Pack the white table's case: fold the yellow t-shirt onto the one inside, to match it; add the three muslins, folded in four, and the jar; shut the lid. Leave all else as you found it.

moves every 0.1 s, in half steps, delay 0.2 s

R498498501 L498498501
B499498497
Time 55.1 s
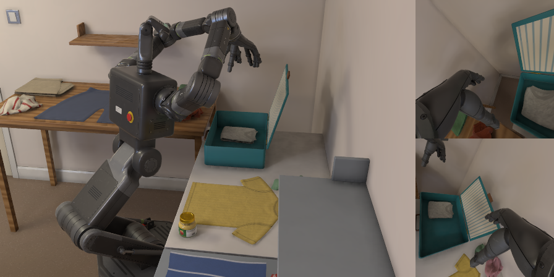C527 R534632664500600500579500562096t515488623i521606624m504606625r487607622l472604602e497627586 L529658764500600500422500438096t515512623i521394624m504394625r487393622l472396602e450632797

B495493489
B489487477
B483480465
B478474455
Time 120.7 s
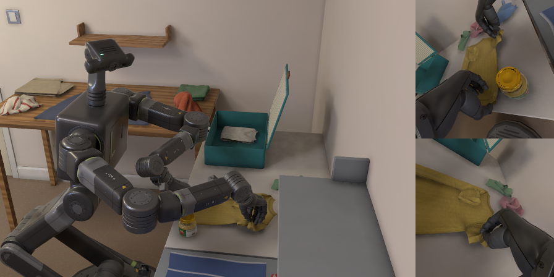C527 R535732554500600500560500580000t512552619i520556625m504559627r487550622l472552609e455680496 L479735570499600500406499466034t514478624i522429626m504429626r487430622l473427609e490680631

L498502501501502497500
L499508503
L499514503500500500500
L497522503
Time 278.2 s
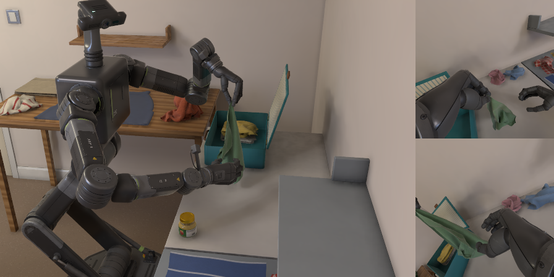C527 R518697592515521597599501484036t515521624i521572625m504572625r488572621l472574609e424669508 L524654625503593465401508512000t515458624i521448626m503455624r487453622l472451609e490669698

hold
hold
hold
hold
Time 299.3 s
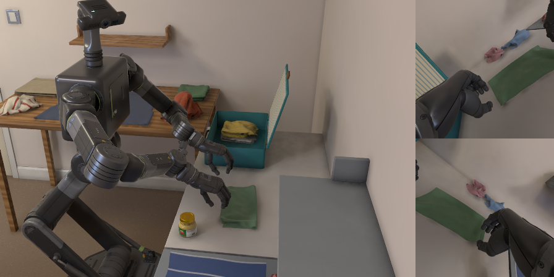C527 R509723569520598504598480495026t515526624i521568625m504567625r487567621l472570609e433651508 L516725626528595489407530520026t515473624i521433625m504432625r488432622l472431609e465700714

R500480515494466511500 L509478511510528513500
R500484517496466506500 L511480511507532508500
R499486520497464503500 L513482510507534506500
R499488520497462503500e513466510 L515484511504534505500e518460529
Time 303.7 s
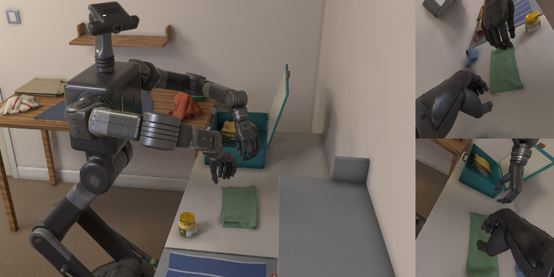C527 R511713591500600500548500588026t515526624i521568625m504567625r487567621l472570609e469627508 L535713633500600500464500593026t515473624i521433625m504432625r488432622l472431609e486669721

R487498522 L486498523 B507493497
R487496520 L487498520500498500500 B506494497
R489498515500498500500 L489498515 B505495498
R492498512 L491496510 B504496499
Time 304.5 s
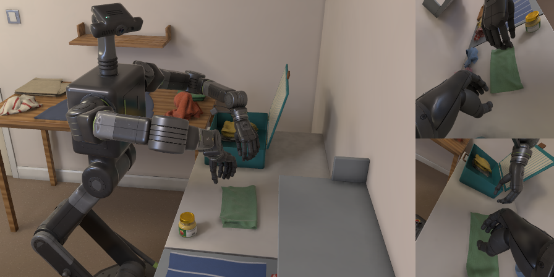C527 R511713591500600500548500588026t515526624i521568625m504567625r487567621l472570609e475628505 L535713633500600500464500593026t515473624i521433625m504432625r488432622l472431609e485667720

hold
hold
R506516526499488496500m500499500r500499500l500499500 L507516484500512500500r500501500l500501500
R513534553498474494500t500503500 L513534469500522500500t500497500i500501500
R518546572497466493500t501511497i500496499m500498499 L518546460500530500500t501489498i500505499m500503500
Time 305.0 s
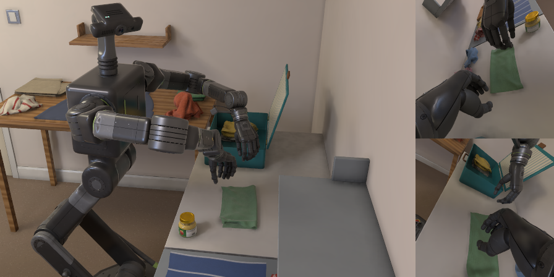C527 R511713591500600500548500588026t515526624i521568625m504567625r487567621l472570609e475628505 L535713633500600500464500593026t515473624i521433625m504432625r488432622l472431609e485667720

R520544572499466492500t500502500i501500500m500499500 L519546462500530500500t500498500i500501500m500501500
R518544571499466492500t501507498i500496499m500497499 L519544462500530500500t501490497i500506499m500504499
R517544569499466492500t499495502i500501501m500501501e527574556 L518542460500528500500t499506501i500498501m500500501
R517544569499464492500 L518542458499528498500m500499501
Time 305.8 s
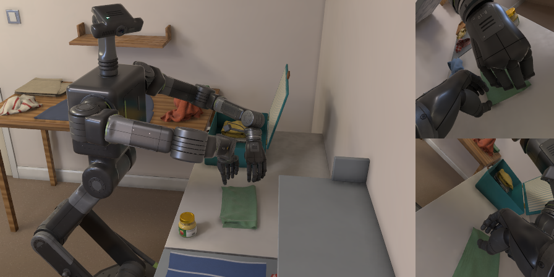C527 R519730617509600498507501600023t515528625i521567625m504566626r487567621l472569609e488648528 L543730619500600500500500600023t515472624i521434625m504434626r488433622l472431609e496678702

hold
hold
hold
hold
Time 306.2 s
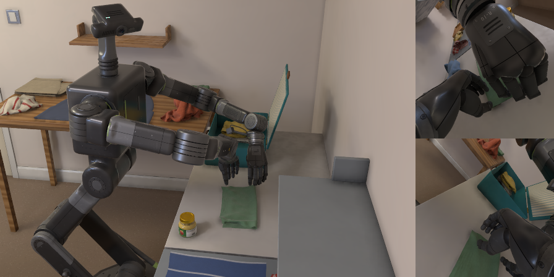C527 R519731619510599499503501600024t515528625i521567625m504566626r487567621l472569609e488651531 L543731618500600500504500600024t515473624i521434626m504434626r488433622l472431609e497678700

R499498496
L497498497
hold
hold
hold
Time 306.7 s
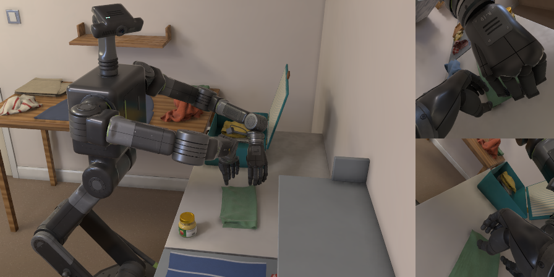C527 R519731619510599499503501600024t515528625i521567625m504566626r487567621l472569609e488651530 L544731618500600500503500600024t515473624i521434626m504434626r488433622l472431609e497678700

R499510498 L499508498
R499520496 L499520498
R499528496 L499528496
R500526496 L500528496
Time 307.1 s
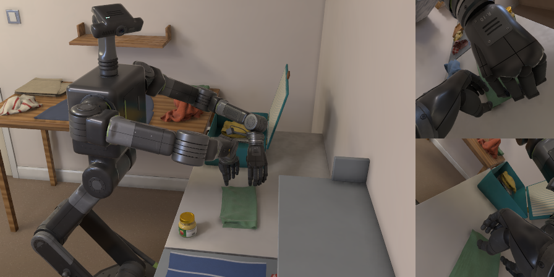C527 R519733619510599499503501600024t515528625i521567625m504566626r487567621l472569609e488651530 L544732618500600500503500600024t515473624i521434626m504434626r488433622l472431609e497679700

R499528498 L500528496
R499526498 L499526498
R497516499 L497516499
hold
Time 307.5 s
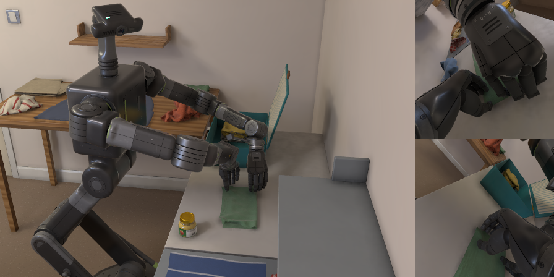C527 R520738618510599499503501600024t515528625i521567625m504566626r487567621l472569609e487656531 L544739617499600500503500600024t515473624i521434626m504434626r488433622l472431609e496681698

L497502499
R499502498 L497502499502500499500
hold
hold
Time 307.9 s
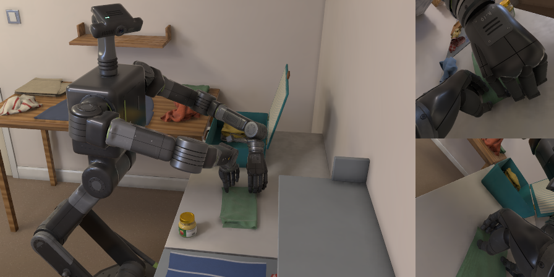C527 R520740618511599499503501600024t515527625i521566625m504566626r487567621l472569609e487657531 L544739617500600500503500600024t515473624i521434625m504434625r488433622l472431609e496682697

Rt501500499
R499502496t500506500i500495500m500494500r500495500l500495500 L499502498t500494500i500505500m500505500r500505500l500505500
R498502494t500505500 L499502496
R499502492i500495500m500494500r500495500l500495500 L498502494i500505500m500505500r500505500l500505500
R498502490498500501500t500505500i500494500m500494500r500495500l500495500 L498502494t500495500i500506500m500505500r500505500l500505500
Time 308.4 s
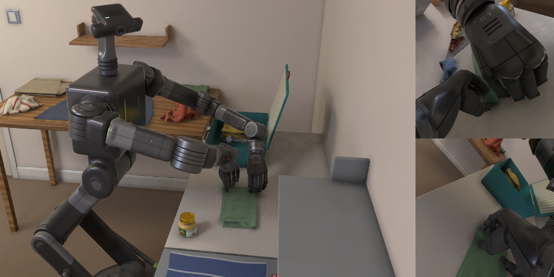C527 R520739619511599499503501600019t515530624i521565626m504563626r487564621l472566609e487657531 L544739617500600500503500600019t515470625i521436626m504436626r488436622l472434609e496682697

R498502490t500505500i500494500m500494500r500495500l500495500 L498502494t500495500m500505500r500505500l500505500
R497502488t500505500i500493500m500494500r500495500l501495500 L498502494t500494500i500506500m500506500r500505500l500505500
Rt500505499i500492499m500494499r500495500l501495500 L498502494t500494500i500506500m500506500r500505500l500505500
R497504488t500505500i500492499m500494499r500495500l500495500 L498504494t500493499i500507499m500506499r500505500l501505500
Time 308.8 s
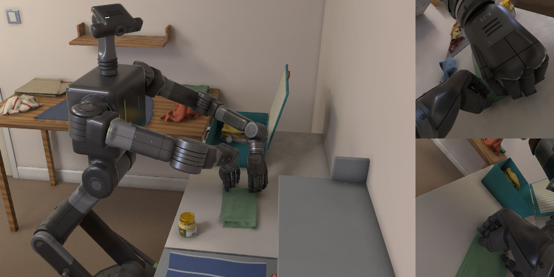C527 R520739618510599499503501600007t515535625i521560626m504556626r487558622l472560609e487657531 L544739616500600500503500600008t515466625i521442626m504443626r488442622l472441609e497682696

R498502490t500504500i500492499m500494500r500495500l500495500 L498504494t501492499i500507499m500506499r500506500l501505500
R498502490t500505500i500493499r500495500l500495500e499494498 L498504494i500506499m500505500r500506500l500505500
R497502493t500508499i500492498r500495500l500495500 L498504494t501496499m500502500r500505500l500505500
R498502494t501507499i500496499 L496504495t502480493i499510496m501503498
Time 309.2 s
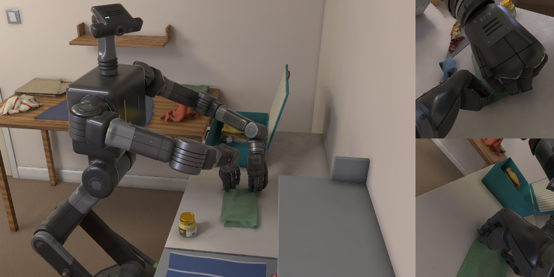C527 R520739616510599499503501600000t515538625i521553626m503551627r487551622l472553609e487657530 L544739615500600500503500600000t514462626i521448626m504450625r488449622l473447609e497682696

Rt502519493i499491496m501492496 Lt504465484i498518492m501507495
Rt504533484i497483492m502488494 Lt506456475i497523488m501510494
Rt506543475i497478488m502485491 Lt507458476
hold
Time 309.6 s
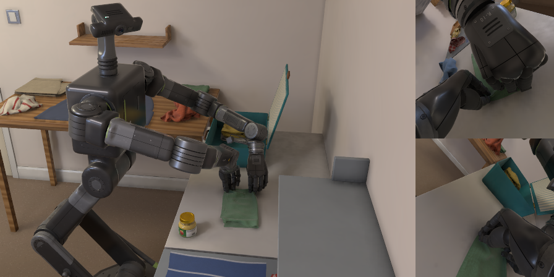C527 R520739616510599498503501600000t514540625i521547625m504550627r487547622l472549609e487656530 L544739614500600500503500600000t513459625i521448626m504454623r488453622l472451609e497682695

Ri496480489
Rt507541476
hold
hold
hold
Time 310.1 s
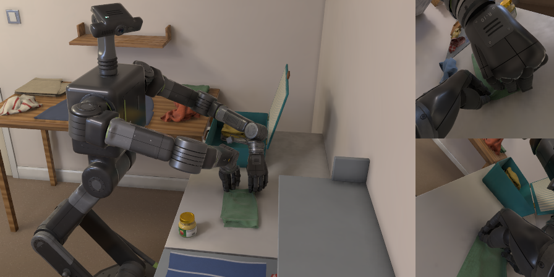C527 R520740616510599498503501600000t513542625i521546624m504551627r487547622l472549609e487656530 L544739614500600500503500600000t514458625i522447626m505454623r488453622l472451609e497682695

R497484493 L498486494
R497466486 L496468489
R497452482 L497454482
R495456483 L496454484
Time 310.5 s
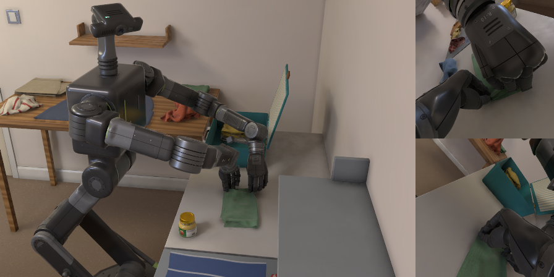C527 R520738615510599498503501600000t513543624i522546624m503551627r487547622l472549609e487656529 L544738614500600500503500600000t514457624i522447626m505454623r488453622l472451609e497682695

R496470489 L496468489
hold
hold
hold
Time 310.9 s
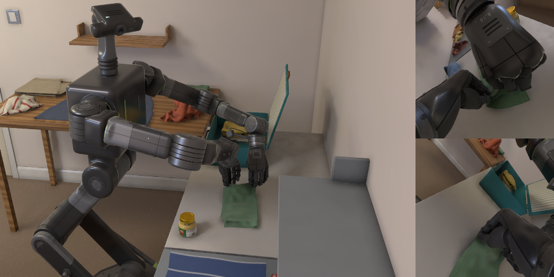C527 R519731612510599498503501600000t513543624i522546624m503551627r487547622l472549609e486651525 L544731611500600500503500600000t514457624i522447626m505454623r488453622l472451609e499679695

hold
R497496499
R496496500 L497498497
Le503494501
L497498497
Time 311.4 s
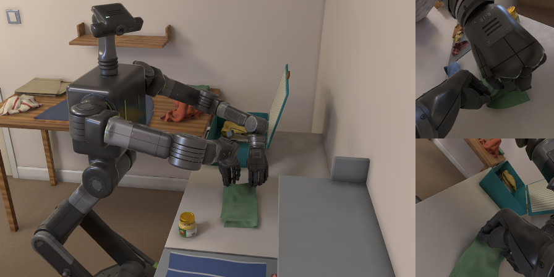C527 R519731613510599498503501600000t513543624i522546624m503551627r487547622l472549609e486651525 L544731612500600500503500600000t514457624i522447626m505454623r488453622l472451609e499679695

hold
hold
R501514504 L503512503
R506530510e504520520 L506528510
R508542514 L508540514
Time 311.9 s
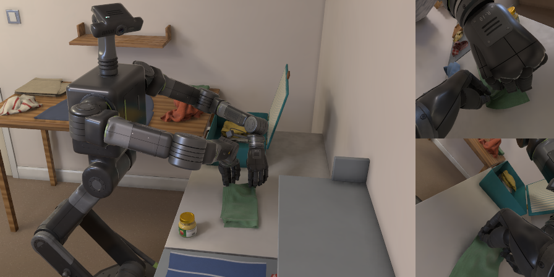C527 R519731613510599498503501600000t513543624i522546624m503551627r487547622l472549609e486651525 L543731611500600500503500600000t514457624i522447626m505454623r488453622l472451609e499679695

R508538514 L508538514
R503524507 L504524509
hold
R497498499
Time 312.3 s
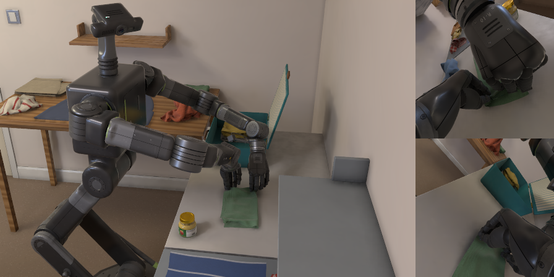C527 R521738615510600498503501600000t513543624i522546624m503551627r487547622l472549609e487656529 L545738614500600500503500600000t514457624i522447626m505454623r488453622l472451609e498681695

R497498499 L497500499
hold
hold
R499498503t507538478m502484492 L499500503t506462477
R498498505t505527486i498489495m501492495r500505501l499505501 L500500504t505473486i498517493m500500499r499495500l499495501
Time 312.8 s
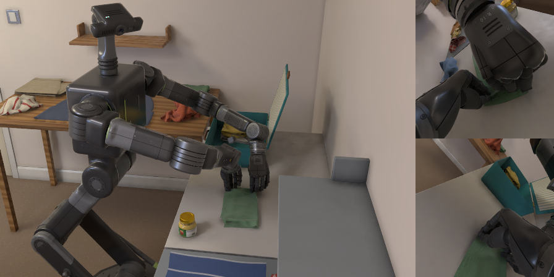C527 R521739616510599498503501600000t513543624i522546624m503551627r487547622l472549609e487657530 L545739614500600500503500600000t514457624i522447626m505454623r488453622l472451609e498682694

R498498505t503502497i500506500m501508499r500511500l499512501 L499500507t502498497i499499498m500492500r500490500l499486501
R498498505t501483501i500517501m501516499r500523502l500522500 L499500507t500517500i498486499m500480502r500481500l499483501
R498498505t501480501i500516501m501515499r500517500l501515499 L499498507t500521501i497484499m500484501r501486500l501485499
R499498507t501484501i499515500m500510499r500508499l501507499 L498498505t501520502i497485499m500487502r500491499
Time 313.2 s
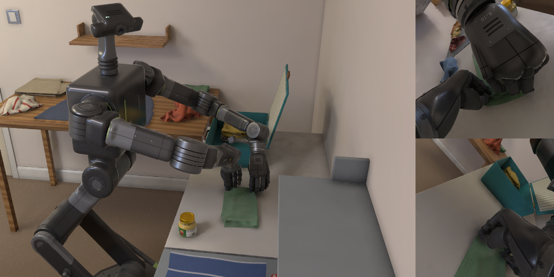C527 R521739617510599498503501600000t514543623i522551625m504556626r487555622l471558610e487657531 L545739615500600500503500600000t514455623i524445626m504449623r487445622l471442610e497681695

R500498506t500494500r500502498l501503499 L498498505t500508500i498490499r500495500l501495499
R499498507t500499500i499505500m500501500 L498498505t500501500i499497500
R498498505i500502500r500501500 L498498505i501502501
R498498505 L498498505t500497500i501498501m500501500r500501500l500501500
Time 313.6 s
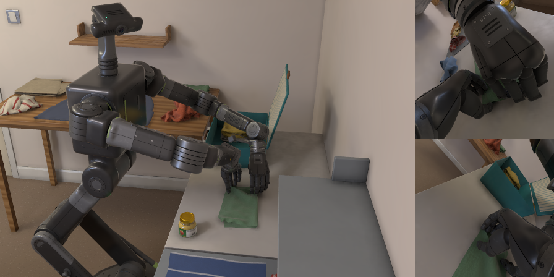C527 R522739618510599498503501600028t515525624i521568625m504569625r487568621l472570609e487657532 L546739617500600500503500600030t515476624i520428624m504433625r488432622l472430609e497681696

Lt501490498i500501500m500503499r500503500l500503500
Lt500500501i500503500m500499500r500499500l500499500
R497498499i500499500 Lt500503501r500498500l500499500
Li500503500r500498500
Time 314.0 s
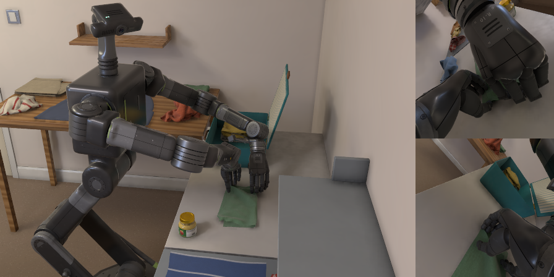C527 R521739619510599498503501600028t515525624i521569625m504569625r487569622l473571609e487657533 L546739618500600500503500600023t516470623i521429625m504434625r488433622l472431609e497681697

Li500502500
hold
Ri500501500
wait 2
R497476499 L497478499t500503500i501497500m500497500r500497500l500497500
R497442497e504458490 L497444499i501496500
R488420481e501438470 L496426491i500497500
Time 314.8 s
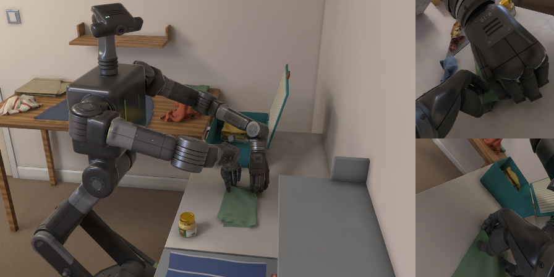C527 R521739619510599498503501600028t515525624i521568625m504569625r487569622l473571609e487657533 L546739618500600500503500600028t515475625i521432625m504431625r488431622l472429609e497681697

R472420457 L489432478l500499500
R463438431500502500500 L483454468
R466448417501504502500 L481470464
R475460411501508504500e463466418 L481486464500502500500
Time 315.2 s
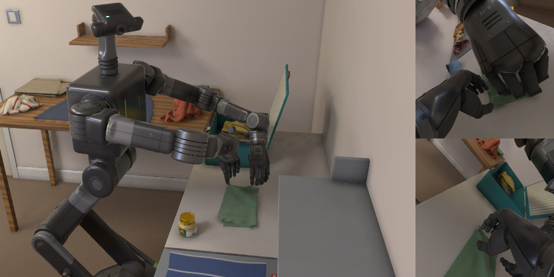C527 R519727616510599498503501600028t515525624i521569625m504569625r487569622l473571609e487647527 L545729616500600500503500600033t515477625i521429625m504429625r488428622l472427609e498677698

R481468411502514506500 L481494469
R483474410500518506500 L482498473500504500500
R484478407501520508500 L482498473
R484478403501520508500e439486423 L482498471500504500500
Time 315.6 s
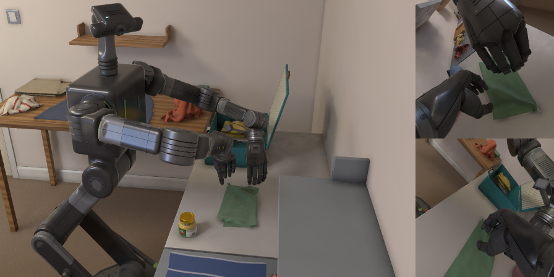C527 R514719599509600499509500600028t515525624i521569625m504569625r487569622l473571609e480640511 L542725610500600500504500600033t515477625i521429625m504429625r488428622l472426609e500677695

R486482402503520507500e437488430 L482498471500504500500
R486482402500520506500 L482498471
R485484405501520508500 L481500469500504500500
R490482405500520506500 L481500464
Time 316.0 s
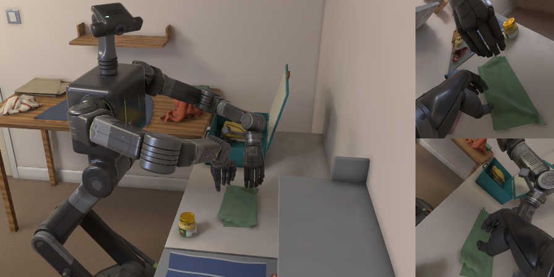C527 R511715581504600499522500597028t515525624i521569625m504569625r487569622l473571609e469637496 L539725604500600500507500600033t515477625i521429625m504429625r488428622l472426609e501678692

R494484405501522504500 L479508459
R503486406500526500500e433494458 L476516451e507508469
R512486407500526500500e438492465 L475526450
R512488428498520501500 L482522460
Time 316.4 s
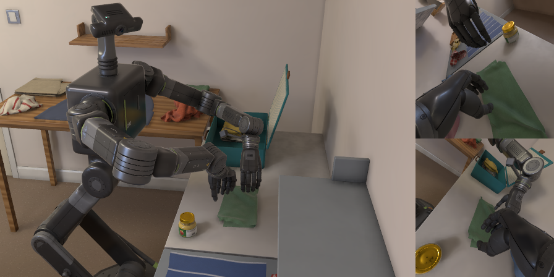C527 R509712562500600500536500593028t515525624i521569625m504569625r487569622l473571609e454637484 L535726597500600500509500600033t515477625i521429625m504429625r488428622l472426609e502679688

R507492463 L487512479
R501496493
R500498504500500500500
L500498504
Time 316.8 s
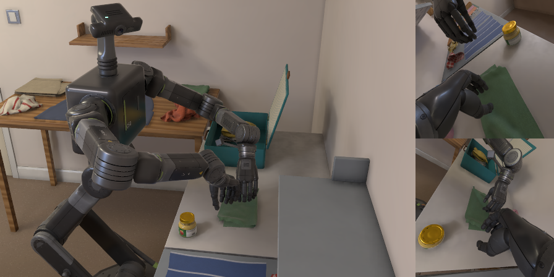C527 R511710547500600500548500588028t515525624i521569625m504569625r487569622l473571609e445636479 L532730589500600501508499600033t515477625i521429625m504429625r488428622l472426609e503681682

hold
R498498501
hold
R499498503 L499498503
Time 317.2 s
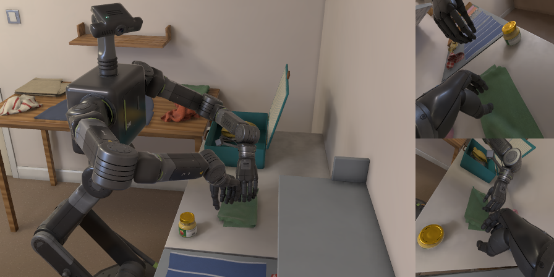C527 R511710548500600500548500588028t515525624i521569625m504569625r487569622l473571609e445636479 L532730589500600500508500600033t515477625i521429625m504429625r488428622l472426609e503681683

L500498504
hold
hold
hold
L498516512500506500500
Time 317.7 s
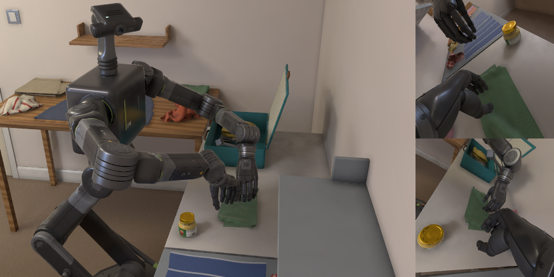C527 R511710548500600500548500588028t515525624i521569625m504569625r487569622l473571609e445636479 L532730590500600500508500600033t515477625i521429625m504429625r488428622l472426609e503681683

L497534520500510500500
L497544520500510500500
L498536512500508500500
L500526504
L499520503
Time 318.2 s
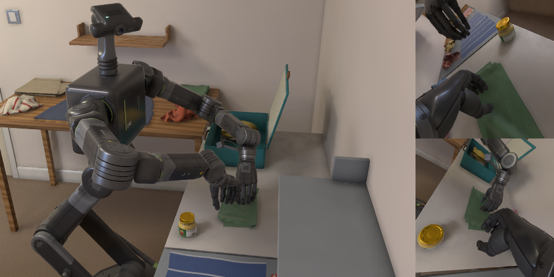C527 R511710548500600500548500588028t515525624i521569625m504569625r487569622l473571609e445636479 L532735592500600501513499599034t515477625i521429625m504429625r488428622l472426609e501683684

L498512501
hold
Li500499500
L499502503500500500500
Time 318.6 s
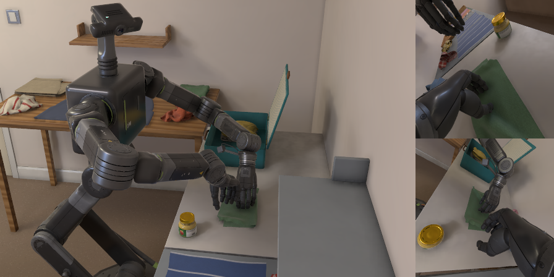C527 R511710548500600500548500588028t515525624i521569625m504569625r487569622l473571609e445636479 L532739593500600500515500599033t515478625i521430625m504429625r488428622l472426609e500685683

hold
Lt500494499i500504500m500504500r500506500l500505500
Lt500494500
Li500504500m500505500r500506500l500505500
Lt500496500i500504500m500505500r500506500l500505500
